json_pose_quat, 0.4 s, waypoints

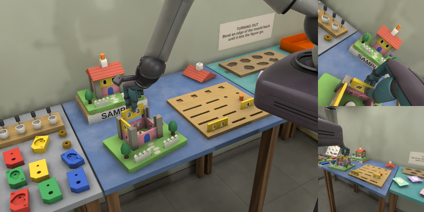R 570 226 114, 6 4 -100, 98 -20 6, 4, tips 15 36 125, 24 53 126, 6 56 126, -10 41 59, -21 40 54. Base. Camera -181 748 671, 64 -56 -52, -67 -74 -4
{"arm": {"position": [0.570, 0.226, 0.114], "rotation": [0.006, 0.774, 0.632, 0.037], "gripper": 0.004, "thumb": [0.015, 0.036, 0.125], "index": [0.024, 0.053, 0.126], "middle": [0.006, 0.056, 0.126], "ring": [-0.010, 0.041, 0.059], "little": [-0.021, 0.040, 0.054]}, "base": [0.000, 0.000, 0.000]}

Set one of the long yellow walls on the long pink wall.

{"arm": {"position": [0.570, 0.226, 0.094], "rotation": [0.006, 0.774, 0.632, 0.034], "gripper": 0.000, "thumb": [0.018, 0.044, 0.123], "index": [0.023, 0.049, 0.125], "middle": [0.006, 0.053, 0.124]}, "base": [0.000, 0.001, 0.000]}
